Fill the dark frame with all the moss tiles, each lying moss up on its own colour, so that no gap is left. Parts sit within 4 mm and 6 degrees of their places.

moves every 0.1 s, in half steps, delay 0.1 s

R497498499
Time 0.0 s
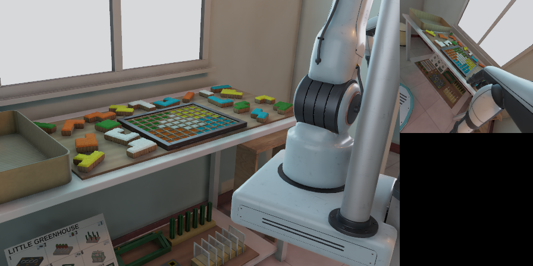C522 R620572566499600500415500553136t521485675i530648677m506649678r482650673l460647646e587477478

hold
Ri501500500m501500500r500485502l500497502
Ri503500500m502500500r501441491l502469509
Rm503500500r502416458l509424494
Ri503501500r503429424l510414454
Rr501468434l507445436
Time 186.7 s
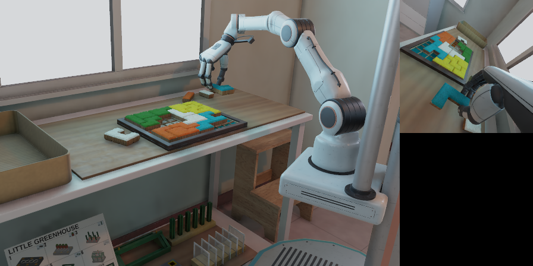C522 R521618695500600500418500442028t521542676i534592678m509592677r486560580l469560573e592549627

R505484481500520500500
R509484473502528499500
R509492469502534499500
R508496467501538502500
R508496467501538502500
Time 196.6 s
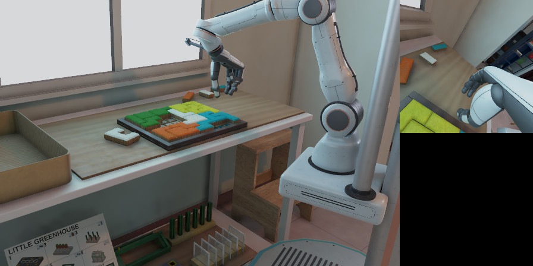C522 R529616661502600498573500568046t521533677i534600678m509600678r486557594l469555585e593523582

R477500599
R475500600
R476498597
R476498597503500503500
R475504596
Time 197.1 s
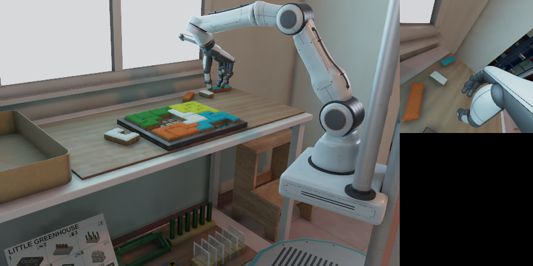C522 R522616688502600498573500568046t521533677i534600678m509600678r486557594l469555585e581533597

R475512596
R477522589
R479526579
R484528562
R489526543
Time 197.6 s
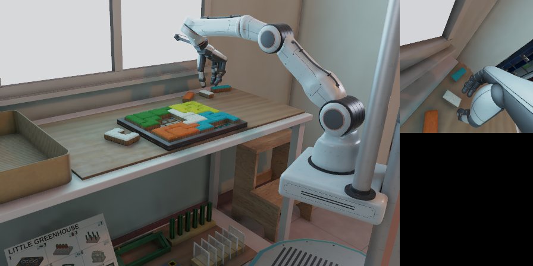C522 R516621712501600498573500568046t521533677i534600678m509600678r486557594l469555585e570552614

R492522524
R494514511
R497508503
hold
hold
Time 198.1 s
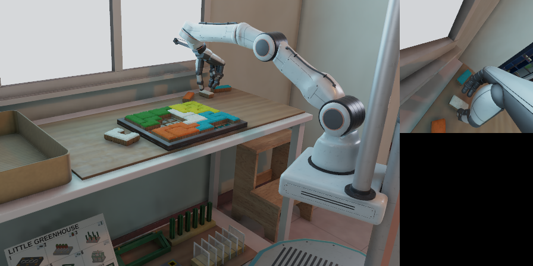C522 R514626718501600499573500568046t521533677i534600678m509600678r486557594l469555585e567561619

hold
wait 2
R501498497
R500498496
hold
hold
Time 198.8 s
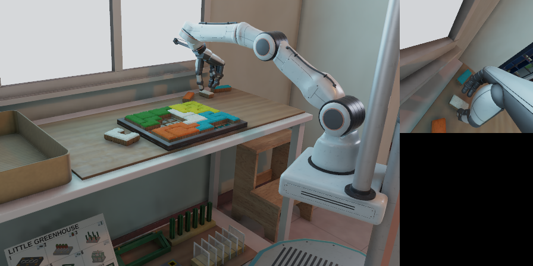C522 R514626717500600500573500568046t521533677i534600678m509600678r486557594l469555585e567560619

hold
R501510497t500506500i500495500m500495500
R501522497
R501526497i500495500m500495500
R502520499t500505500i500495500m500495500
R502512499500502500500t500505500i500495500m500495500
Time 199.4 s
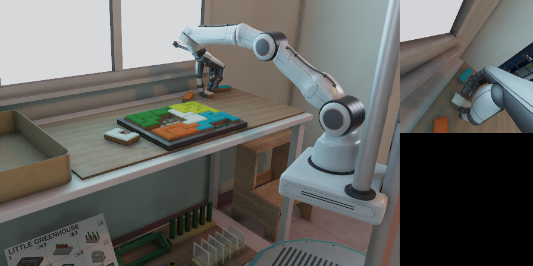C522 R514630717500600500573500568035t521539677i534595678m509595678r486557594l469555585e567560619

R502508499t500505500i500495500m500495500
Rt501504499i500498499m500498499
R501500497t501512497i499495499m500496498r500500497l501501497
Rt502519494i499492497m499492496r500500496l501501496
Rt502520494i498491497r500500496
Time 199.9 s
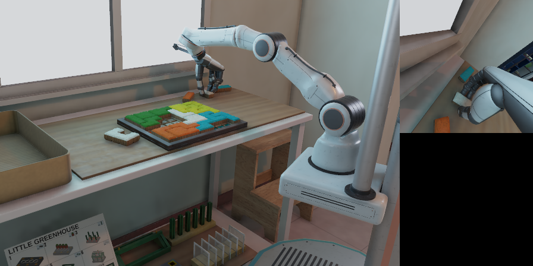C522 R514632717500600499574500568030t521541677i534592678m509592678r486557593l470555584e567561619

R502488499t502520494i498489497m499490496r500500496l501501496
R502474499m500490497r500500496
R502448499r500501496l501501497
R501430497i499489497r500501496l500501497
R501440497
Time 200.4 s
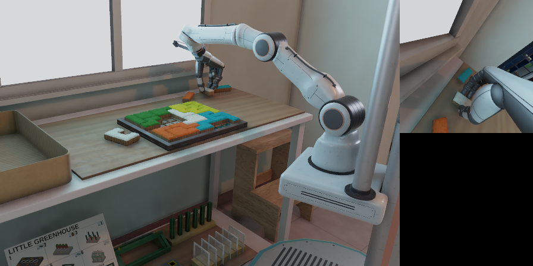C522 R514627717500600500574500568028t521542676i533592678m509592678r486558586l470557578e567560619

R501462497r500501496l500501497
R502486499
R502494499r500501497l500501497
Rr499502498l500501498
hold
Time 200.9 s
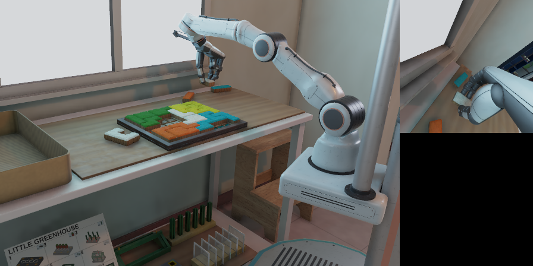C522 R514618717500600499574500568028t521542676i534592678m509592678r486559581l469559574e567561619

R500496496500498500500
R496492484500494500500
R490486469500488500500
R483488451500480500500
R477494436500474500500
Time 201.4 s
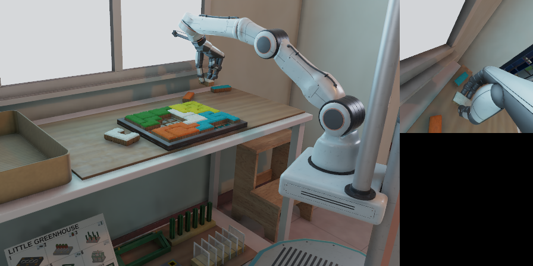C522 R513616714501600499570500571028t521542676i534592678m509592678r485560580l469559573e568556616

R471498421501468502500
R470498413501466502500
R470496413500464500500
R469498411500464500500
R471498415498466501500
